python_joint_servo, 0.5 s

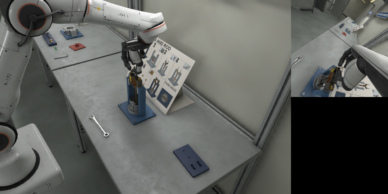R joints 2 26 87 -117 -82 102, 642 113 219, 1 0 -100, 12 99 0, 5, tips 24 47 155, 28 84 157, 9 63 107, -14 58 95, -31 56 85. Torso joints 530. Base. Camera 127 -633 778, 49 62 -62, 78 -62 0
arm.servo_j([0.039, 0.453, 1.510, -2.034, -1.430, 1.787])
arm.gripper.move(0.005)
arm.move_thumb(0.024, 0.047, 0.155)
arm.move_index(0.028, 0.084, 0.157)
arm.move_middle(0.009, 0.063, 0.107)
arm.move_ring(-0.014, 0.058, 0.095)
arm.move_little(-0.031, 0.056, 0.085)
torso.move(0.530)
base.move(0.000, 0.000, 0.000)

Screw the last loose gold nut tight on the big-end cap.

arm.gripper.move(0.000)
arm.move_thumb(0.016, 0.060, 0.154)
arm.move_index(0.035, 0.072, 0.155)
arm.move_little(-0.030, 0.056, 0.084)
